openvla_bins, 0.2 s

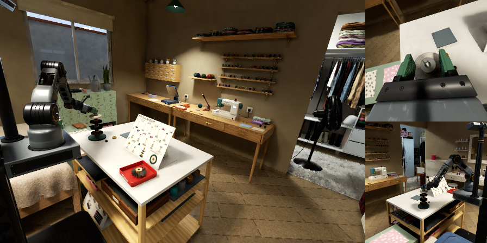R -743 -93 1383, 63 25 73, 68 28 -68, 54. Base. Camera 1428, 8 -95 -31

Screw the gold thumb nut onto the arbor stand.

138 108 124 119 126 138 155 128 128 128
